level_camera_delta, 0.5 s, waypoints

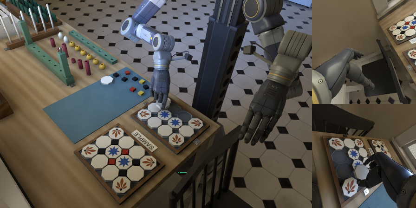R 57 684 723, 0 100 0, -7 0 -100, 34, tips 15 13 125, 15 79 126, 7 45 63, -10 42 56, -22 41 51. L 292 510 459, 0 100 0, 56 0 83, 96, tips 15 12 123, 21 -106 124, 4 -106 125, -13 -107 122, -28 -104 102. Base. Camera 741, 3 69 72, 100 -4 0

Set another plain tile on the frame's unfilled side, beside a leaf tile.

R550514508500493499485t501513499i501488499m500500500r500500500l501499501 B500500500
